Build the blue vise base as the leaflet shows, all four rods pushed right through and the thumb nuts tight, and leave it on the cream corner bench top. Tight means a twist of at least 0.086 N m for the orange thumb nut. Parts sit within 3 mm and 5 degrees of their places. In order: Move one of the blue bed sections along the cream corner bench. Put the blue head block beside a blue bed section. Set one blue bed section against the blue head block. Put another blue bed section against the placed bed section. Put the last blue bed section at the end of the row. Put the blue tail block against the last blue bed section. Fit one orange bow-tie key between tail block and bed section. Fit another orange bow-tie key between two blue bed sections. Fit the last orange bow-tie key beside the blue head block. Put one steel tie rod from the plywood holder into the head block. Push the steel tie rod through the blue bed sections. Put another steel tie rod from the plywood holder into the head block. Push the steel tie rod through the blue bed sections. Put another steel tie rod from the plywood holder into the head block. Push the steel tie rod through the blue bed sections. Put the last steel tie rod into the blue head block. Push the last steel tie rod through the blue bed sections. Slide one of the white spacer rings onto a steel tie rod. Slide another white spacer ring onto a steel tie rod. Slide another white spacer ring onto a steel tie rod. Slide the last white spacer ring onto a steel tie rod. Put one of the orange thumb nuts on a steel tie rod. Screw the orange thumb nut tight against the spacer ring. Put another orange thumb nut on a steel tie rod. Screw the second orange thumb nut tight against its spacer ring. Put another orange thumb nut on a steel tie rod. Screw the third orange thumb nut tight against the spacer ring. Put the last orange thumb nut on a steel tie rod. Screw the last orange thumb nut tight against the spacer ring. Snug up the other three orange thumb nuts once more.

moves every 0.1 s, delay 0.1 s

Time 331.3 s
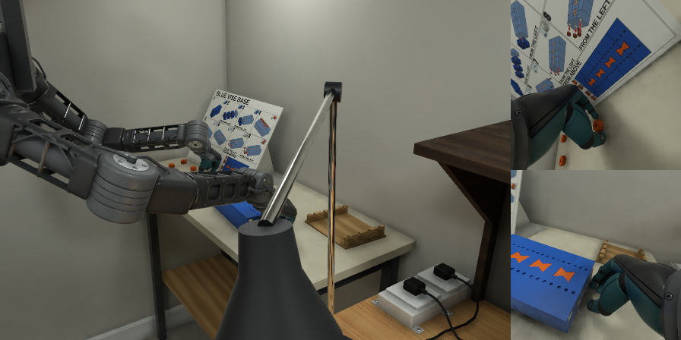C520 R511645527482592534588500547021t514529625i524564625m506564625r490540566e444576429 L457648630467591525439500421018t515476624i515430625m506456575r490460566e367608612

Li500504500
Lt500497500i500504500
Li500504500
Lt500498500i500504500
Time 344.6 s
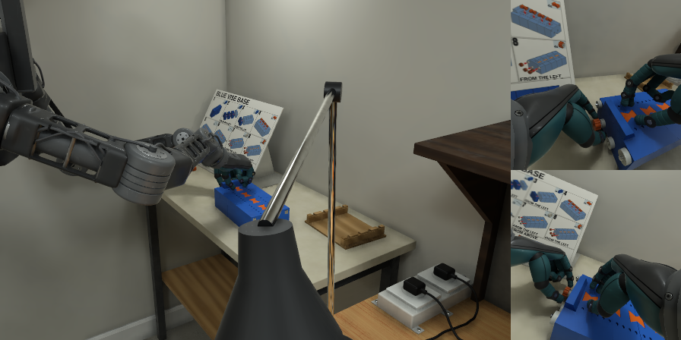C520 R486632574505594533586479546020t515529623i524564625m506564625r490540566e446580456 L484642589528577443410500456016t515474624i515431625m506456574r490460566e360618600

Rt494486503 L503520501
L486519493t499495500i500499500
R497516495 L477508488t498493499
L481491491
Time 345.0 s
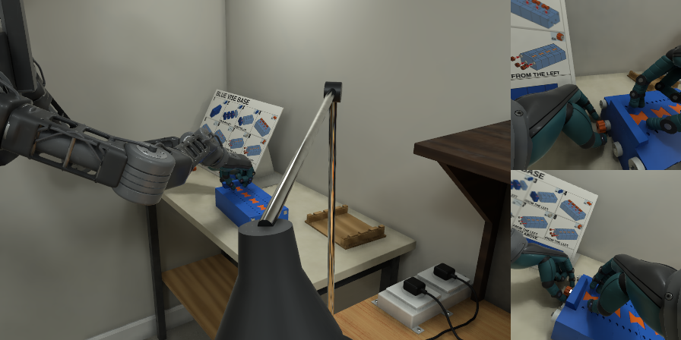C520 R486632574505594533586479546019t515530624i524564625m506564625r490540566e446580456 L485647589528577443410500456018t515477625i516432625m506456574r490460566e359618599

L494482498t500499500
R498516496 L510484505t500501500i500506499
L519495509i500508499
R498516496 L515511507i500503500
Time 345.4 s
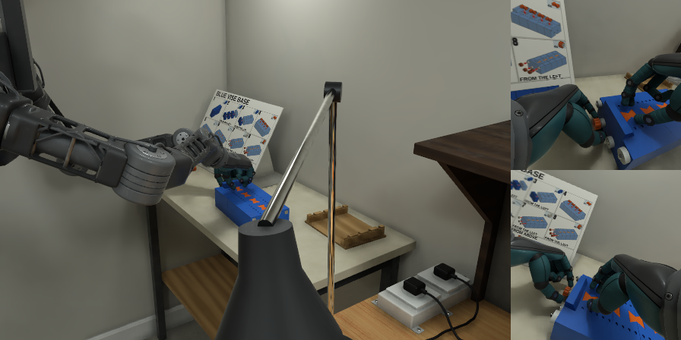C520 R486632573505594533586479546019t515531625i524564625m506564625r490540566e446580456 L483642588528577443410500456016t515474624i515430625m506456574r490460566e357619600

L503521501i500501500
R497516496t494485501 L486519494t499496500i500499500
L477508488t499493500
Rt494484501 L481491491t500497500
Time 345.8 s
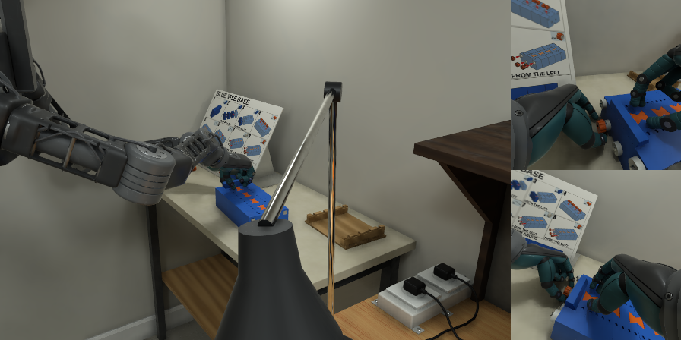C520 R486632573505594533586479546019t515530625i524564625m506564625r490540566e446580456 L485647589528577443410500456018t515477624i515432625m506456574r490460566e359618599

L494482497t500499500
L510484504t500501500i501506500
L519495509i501508499
L514511507i500503500
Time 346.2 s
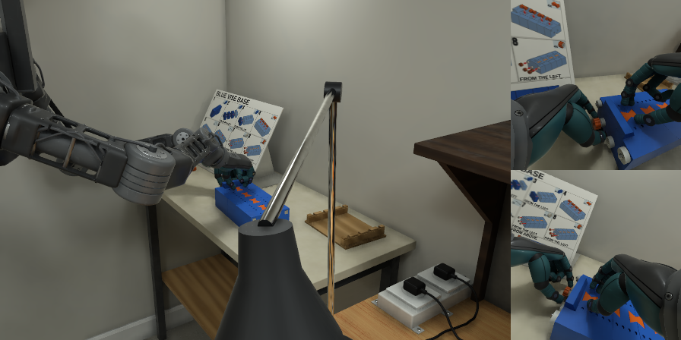C520 R486632573505594533586479546020t515530624i524564625m506564625r490540566e446580456 L483642588528577443410500456016t515474625i515430626m506456574r490460566e357619600

L503520502
Rt494485501 L487519494i500499500
L477508488t498493499
L481491490
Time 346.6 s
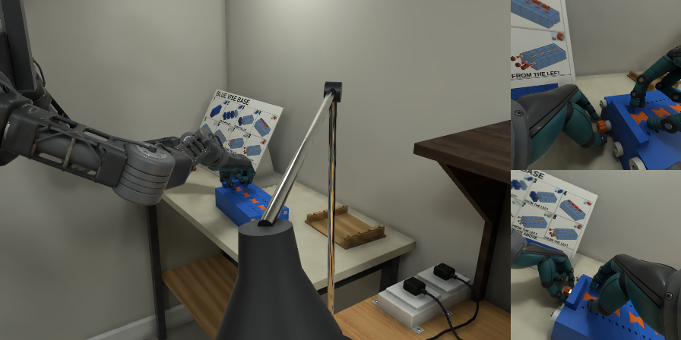C520 R486632573505594533586479546020t515530624i524564625m506564625r490540566e446580456 L485647589528577443410500456018t516477625i515432626m506456574r490460566e359618599

L493482497t500499500
L504489502i500505499
L508501504t500501500i500508499
L505506502i500503500
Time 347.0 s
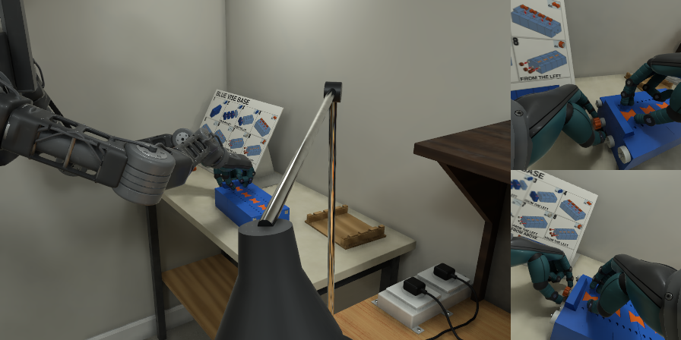C520 R486632574505594533586479546020t515529623i524564625m506564625r490540566e446580456 L483643588528577443410500456016t515474624i515431625m506456574r490460566e357619599

Rt494486502 L502503500
R497516496
Li500499500
hold
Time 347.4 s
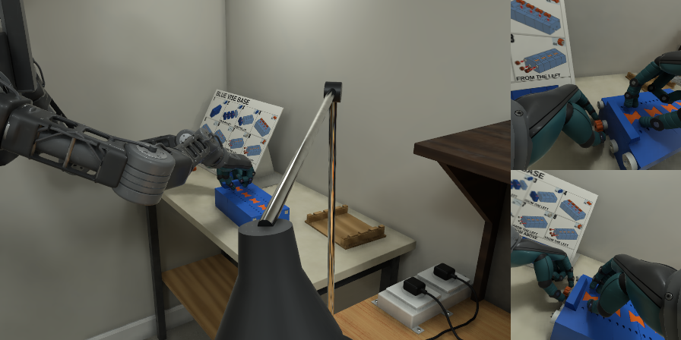C520 R486632574505594533586479546020t515530623i524564625m506564625r490540566e446580456 L484644588528577443410500456016t515475624i515432626m506456574r490460566e358618599

Rt494486503
hold
hold
L497501499
L496502499
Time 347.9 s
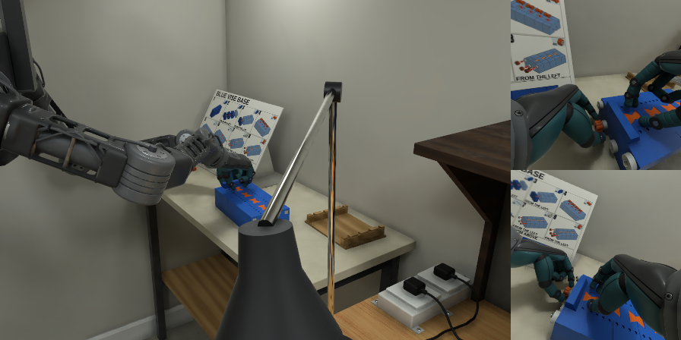C520 R486632573505594533586479546019t515530624i524564625m506564625r490540566e446580456 L484644588528577443410500456016t515475624i515431626m506456574r490460566e358618599

R497516496
Rt495486501
R498516496
Rt495485501
L502498501500499500500
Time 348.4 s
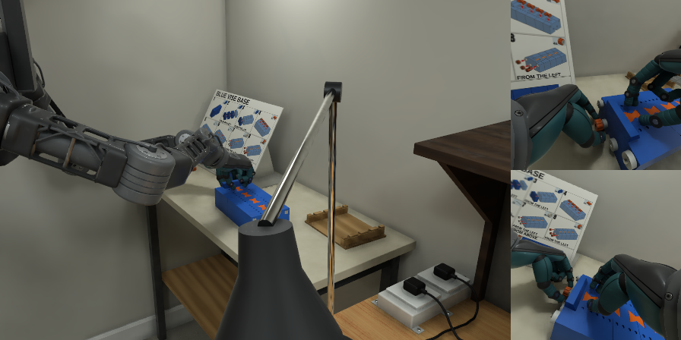C520 R486632573505594533586479546019t515530624i524564625m506564625r490540566e446580456 L484644588528577443410500456016t515475624i515431626m506456574r490460566e358619599

L508494504500497500500
L510500504499497500500
L506514502499498500500
L494519497t501496500
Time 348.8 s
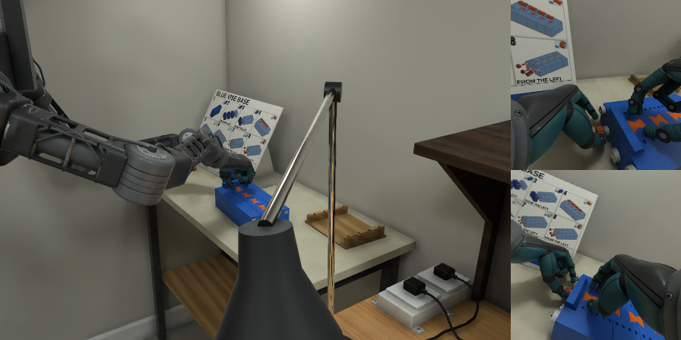C520 R486632573505594533586479546019t515530624i524564625m506564625r490540566e446580456 L487643590530577443412500453022t515480625i515431626m506456574r490460566e360618599

L481513489t500492499
R497515496 L478498488
L487485493t500499500
L503482501
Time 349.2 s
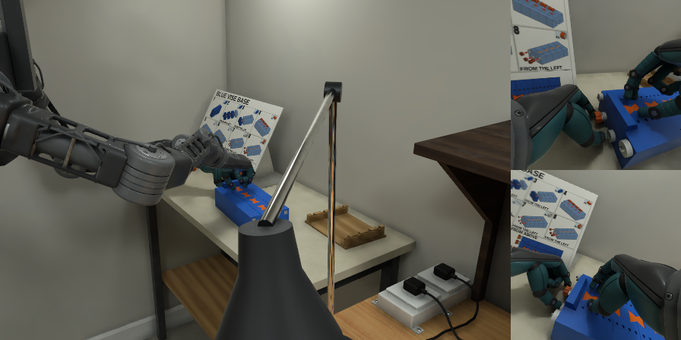C520 R486632573505594533586479546019t515530624i524564625m506564625r490540566e446580456 L481645587530577443412500453018t515474624i514425626m506456574r490460566e354620597

L517488508i501508499
L517504509
L510517505i500501500
L495521498
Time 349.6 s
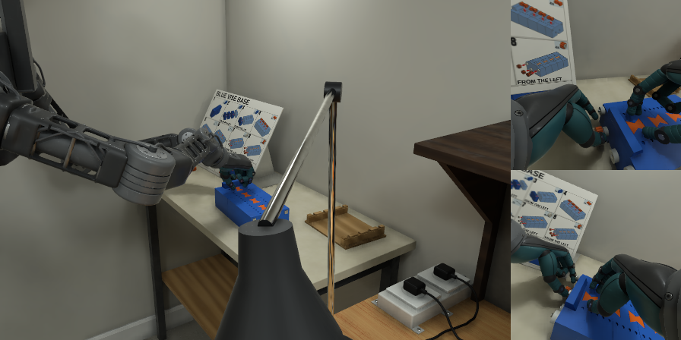C520 R486632573505594533586479546020t515530624i524564625m506564625r490540566e446580456 L487643590530576443412500453020t516479625i515432625m506456574r490460566e360618599

L481515489t498493499
L478499488t499495499
L486485494t500499500
Rt494486503 L503482502
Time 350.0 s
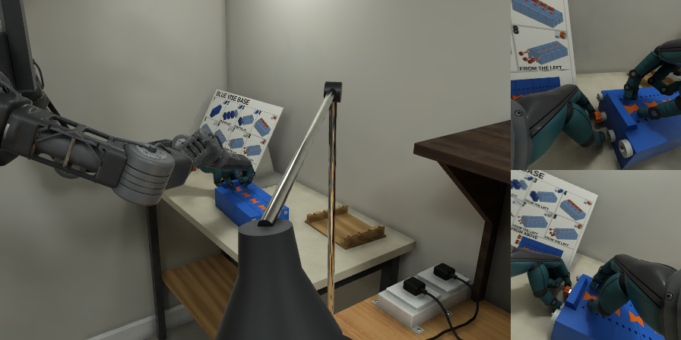C520 R486632573505594533586479546019t515530624i524564625m506564625r490540566e446580456 L481645587530577443412500453018t515474624i514425626m506456574r490460566e354620597

L517488508i501507499
L517503509i500505499
L509517505i500501500
L495521498
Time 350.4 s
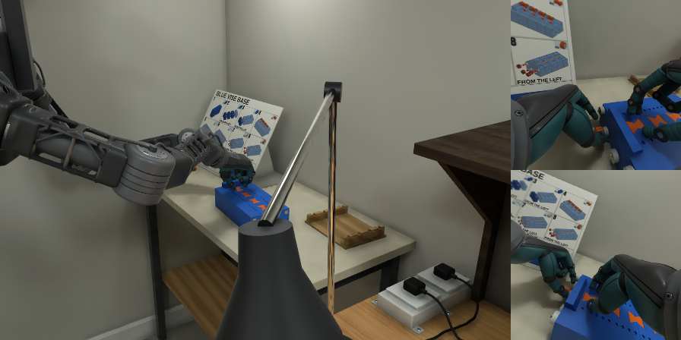C520 R486632573505594533586479546019t515530625i524564625m506564625r490540566e446580456 L487643590530576443412500453020t516479625i515432625m506456574r490460566e360618599

L481515489t498493499
Rt494485501 L478498488
L486485494t500499500
L503482502
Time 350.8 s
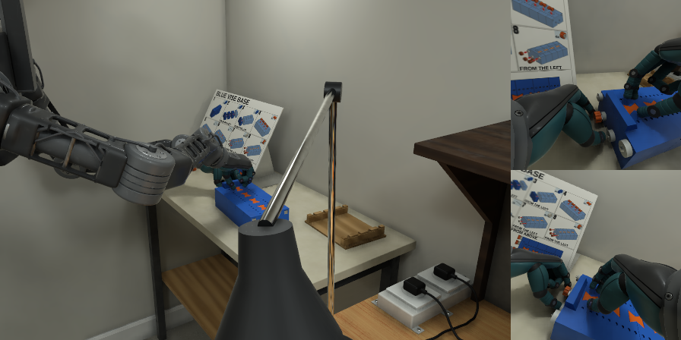C520 R486632573505594533586479546019t515531625i524564625m506564625r490540566e446580456 L481646587530577443412500453018t515474625i514427626m506456574r490460566e355620597

Rt494484501 L517487509i501508499
L518503509i501505499
L509517505i500501500
L494521497
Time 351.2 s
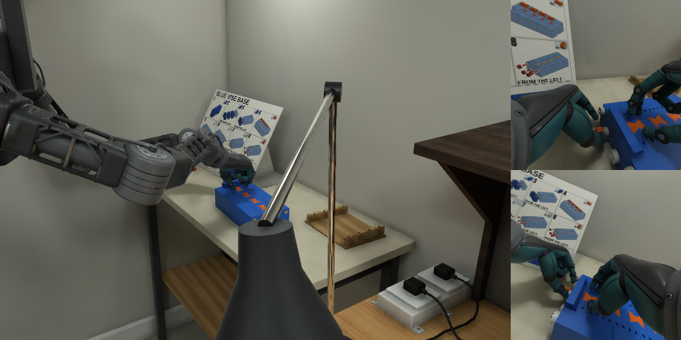C520 R486632574505594533586479546020t515530624i524564625m506564625r490540566e446580456 L487643590530576443412500453020t516479625i515433625m506456574r490460566e360618598

L480515489t498493499
R497516496 L479499488t499496499
L487486494t500499499
L503482501i500502499
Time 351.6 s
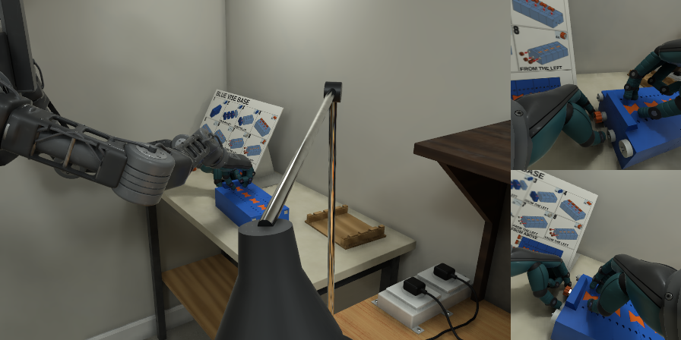C520 R486632573505594533586479546019t515531624i524564625m506564625r490540566e446580456 L481645587530577443412500453018t515474624i514425627m506456574r490460566e354620597

L516488508t500501500i501507498
L517503509i501505499
L509517505i500501500
Rt495485502 L495520497
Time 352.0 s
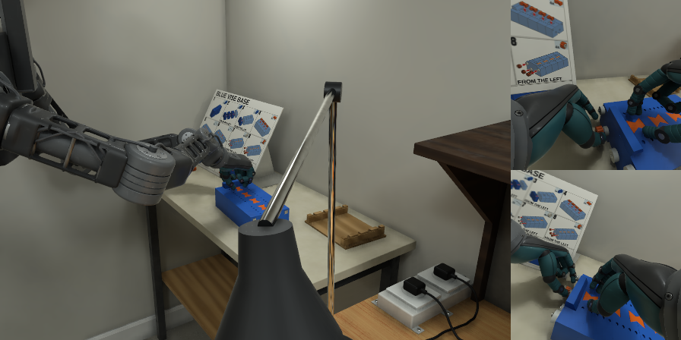C520 R486632573505594533586479546019t515530624i524564625m506564625r490540566e446580456 L487643590530576443412500453020t516479625i515432625m506456574r490460566e360618598

L481515489t499493499
L479499488
L486485494t500499500
L502481502
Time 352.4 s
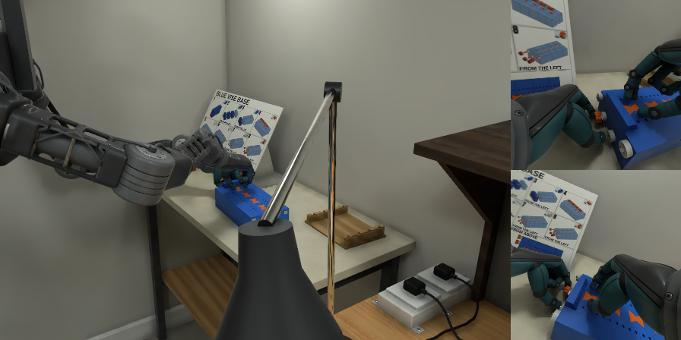C520 R486632573505594533586479546019t515531623i524564625m506564625r490540566e446580456 L481646587530577443412500453018t515474624i515428626m506456574r490460566e355620597

L516487509i501507499
L518504510i501505499
L510518505i500501500
L494521497
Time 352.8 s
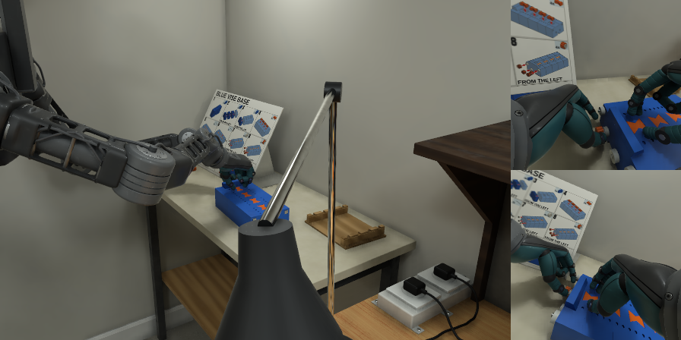C520 R486632573505594533586479546019t515530624i524564625m506564625r490540566e446580456 L487644590530576443412500453022t517481625i515432625m506456574r490460566e361618598

Rt495485503 L480515488t498493499
L478498488
L487485494t500499500
L503482502
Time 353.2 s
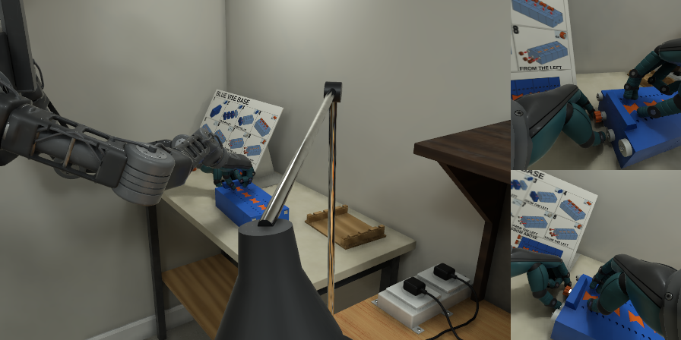C520 R486632573505594533586479546018t515531624i524564625m506564625r490540566e446580456 L481645587530577443412500453019t515474624i514425626m506456574r490460566e354621597

R498516497 L516487509i501508499
R497516496t495484501 L517503509i501506499
L510517505i500501500
L495521497
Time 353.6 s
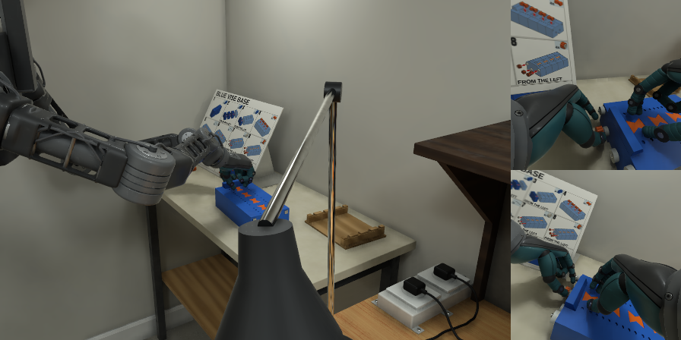C520 R486632573505594533586479546019t515530624i524564625m506564625r490540566e446580456 L487643590530576443412500453019t516479625i515433625m506456574r490460566e360618598

L480515489
Rt494483502 L478498488t499496500
L486485494
L503482501
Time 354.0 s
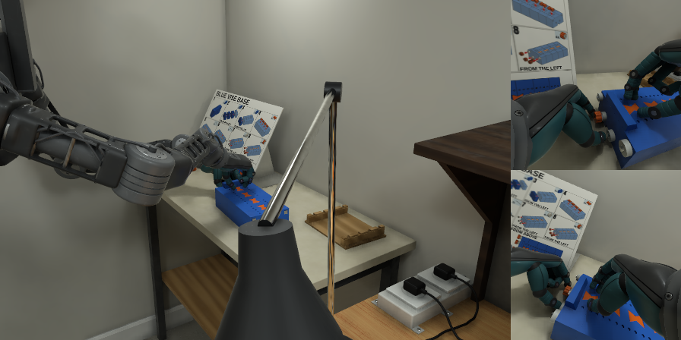C520 R486632573505594533586479546019t515531624i524564625m506564625r490540566e446580456 L481646587530577443412500453018t515475625i514427626m506456574r490460566e355620597

L517488508t500501500i501508499
L518503509t500501500
L509517505i500501500
L494521498
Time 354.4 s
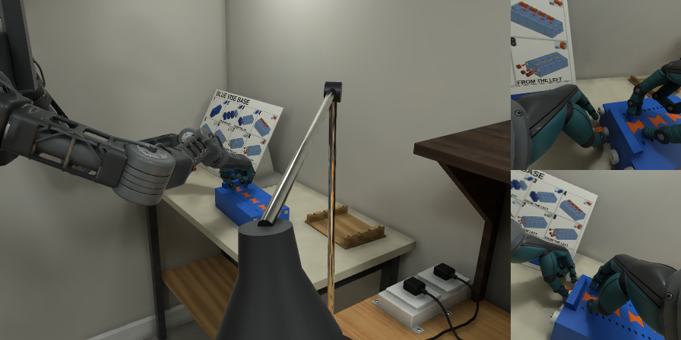C520 R486632573505594533586479546020t515530624i524564625m506564625r490540566e446580456 L487644590530576443412500453023t516482625i515432626m506456574r490460566e361618598

L480516489t499492499
L478499488t499494499
L487485494t500498500
L503482502i500502499
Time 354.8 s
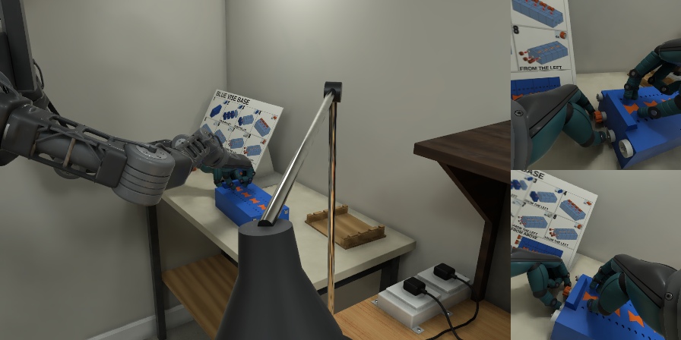C520 R486632573505594533586479546019t515530624i524564625m506564625r490540566e446580456 L481646587530577443412500453018t515474624i514427626m506456574r490460566e355621597

L517487509500500499500t500501500i501507499
L518502509i501505499
L509517505i500501500
L495521497t500496499
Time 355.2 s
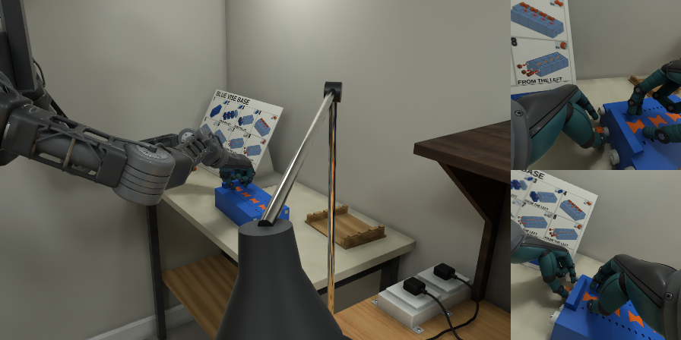C520 R486632573505594533586479546020t515530624i524564625m506564625r490540566e446580456 L487643590531576443412500453021t516480625i515433625m506456574r490460566e360618598

L480517489t497492499
Rt494485502 L478500487t497492499
L486485494t499498500
L500484500t500501500
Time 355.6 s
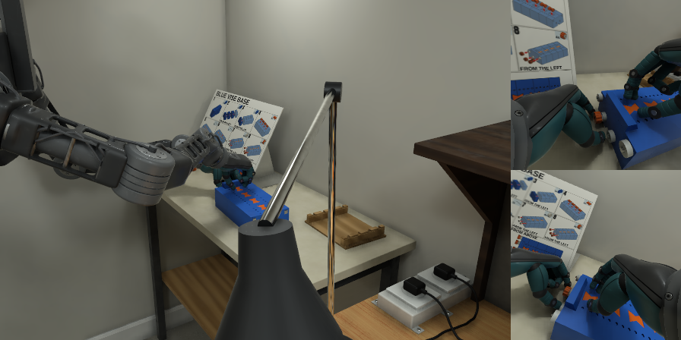C520 R486632573505594533586479546019t515530624i524564625m506564625r490540566e446580456 L481646587530577444412500453017t515473624i514427626m506456574r490460566e355621596

L508494504i501507499
L507504503i501507499
L503506501i500502499
hold
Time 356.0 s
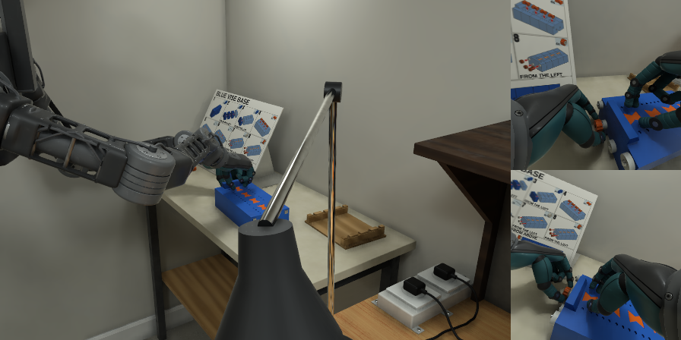C520 R486632573505594533586479546020t515530624i524564625m506564625r490540566e446580456 L484644588531577443412500453016t515475624i515433625m506456574r490460566e357620597

L498501500i500499500
hold
hold
hold
Rt495485501 L499502499494500511500
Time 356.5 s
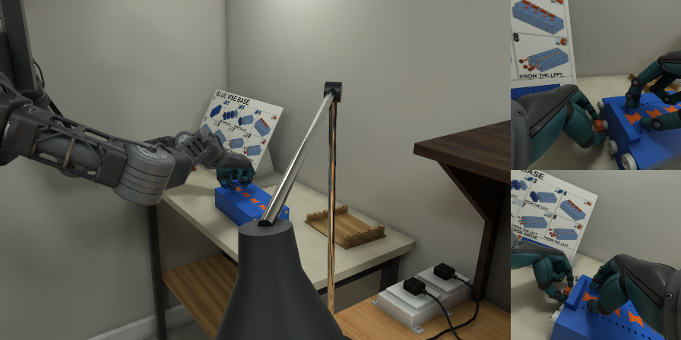C520 R486632573505594533586479546020t515530624i524564625m506564625r490540566e446580456 L484644588531577443412500453016t515475624i515432625m506456574r490460566e357620597

L501503500489500521500
L503501502487499525500
L501502501488499523500t501495500i500504500
L499502500492500515500
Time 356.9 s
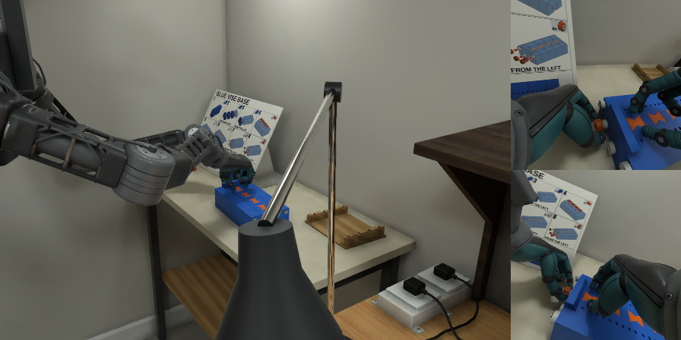C520 R486632573505594533586479546020t515529624i524564625m506564625r490540566e446580456 L484645588513574434415473454016t515475624i515432625m506456574r490460566e367615599

Rt494486502 Lt500496500i500504500
Lt500496500i500504500
L498501499501500499500i500504500
Rt494486502 Lt499500500i500501500
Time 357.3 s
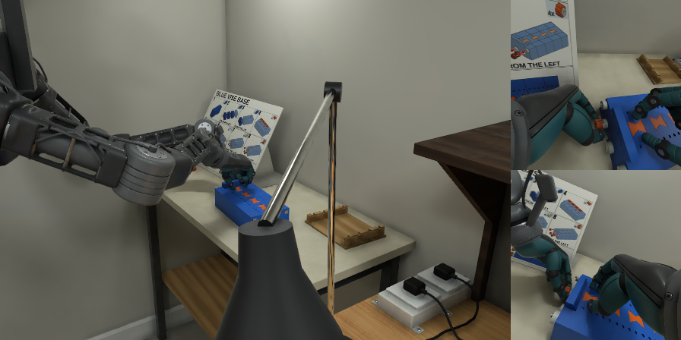C520 R486632573505594533586479546020t515530624i524564625m506564625r490540566e446580456 L484645588503570429420460456009t515470624i515436626m506456574r490460566e372612599

Lt500493498i501508498m500500499r500500499
Lt501485495i502515495m500500497r500500497
Lt502481493i503519493
L498502499500500499500m500500497r500500497
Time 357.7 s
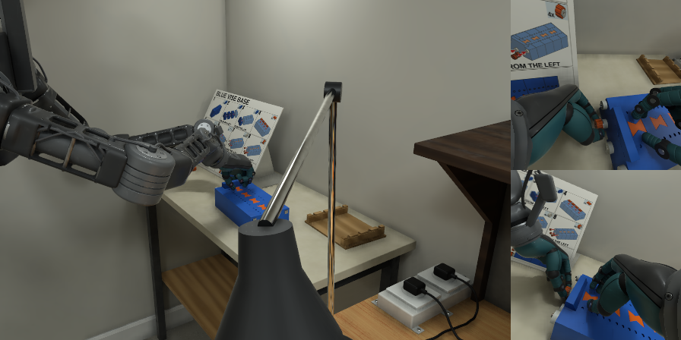C520 R486632573505594533586479546019t515530624i524564625m506564625r490540566e446580456 L484645588504571429419460456007t515469624i515438625m506456572r490460564e372612599

L498501499504500494500t502481494i504519493m500500497r500500497
L497501498507500488500i503519493m500500497
L496501498508500484500m500500497r500499497
L496501498509500483500
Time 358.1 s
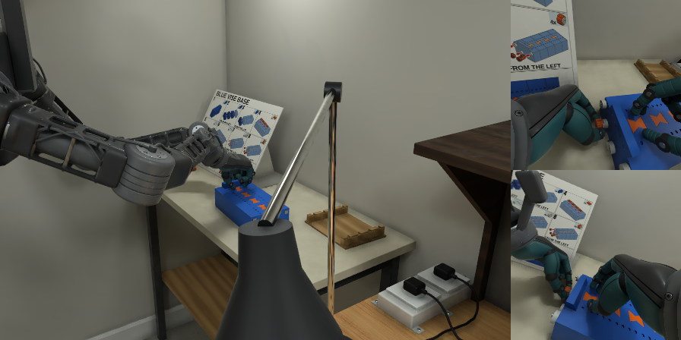C520 R486632573505594533586479546019t515530624i524564625m506564625r490540566e446580456 L484645588513574434415473454006t516468624i515439625m507456569r490460560e368614599

L496501498509500484500m500500497r500499497
L496501497509500485500
L497501498506500488500t500481494m500500497r500499498
L497501498504500492500
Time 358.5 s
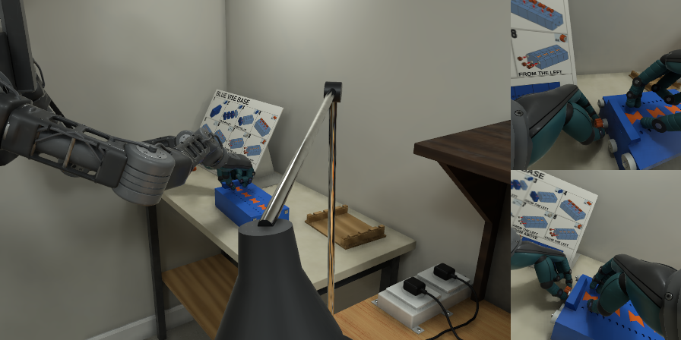C520 R486632573505594533586479546019t515530624i524564625m506564625r490540566e446580456 L484645588530577444412500452006t517467624i515438625m507456566r490458557e358619597

L498501499503500494500t500482494m500499498r500499499
L498501498503500494500
L498501498503500494500
L498501499503500494500
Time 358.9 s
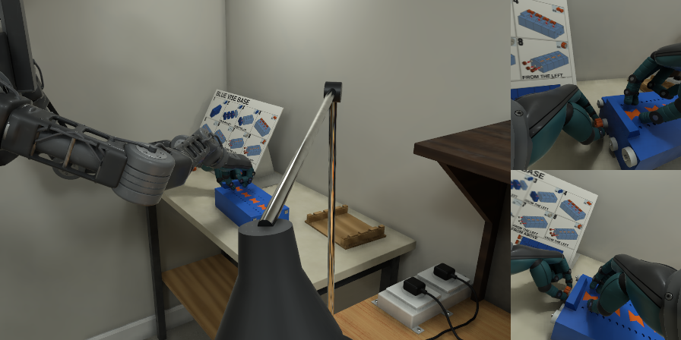C520 R486632573505594533586479546019t515530624i524564625m506564625r490540566e446580456 L484645588538576448413511453006t516467624i515438625m507455563r490457556e353621596

Rt495486502 L498501499503500495500
L498501499503500495500
L498501498503500494500
L498501498503500494500
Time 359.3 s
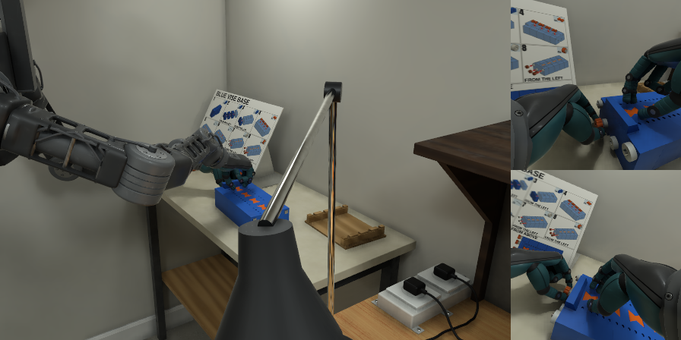C520 R486632573505594533586479546019t515530624i524564625m506564625r490540566e446580456 L484645588543576451414519453006t517467624i515438625m507455563r490457556e352622596

L498501499503500495500
L498501499503499495500t499483494i504520492m500500499
L498501498503499494500
L498501498503500494500
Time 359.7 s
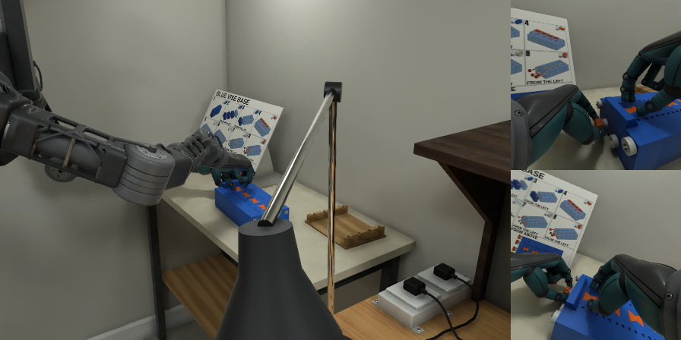C520 R486632573505594533586479546019t515530624i524564625m506564625r490540566e446580456 L484645588549574455416528454006t516467624i516438625m507455563r490457556e349623595

L499501499499500503500
L499501500497500505500
hold
L498501499
